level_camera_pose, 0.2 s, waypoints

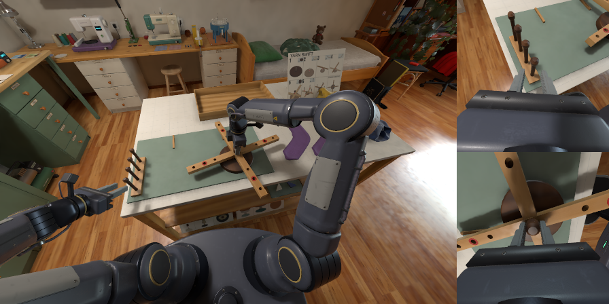R 38 547 451, 0 100 0, 20 0 -98, 29. L -403 521 245, 19 66 73, 97 0 -25, 34. Base. Camera 633, 0 78 62, 100 0 0
R509637363500600500520500402029 L399630311519566573597500475034 B500500500

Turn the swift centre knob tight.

R510637363500600500472500404000
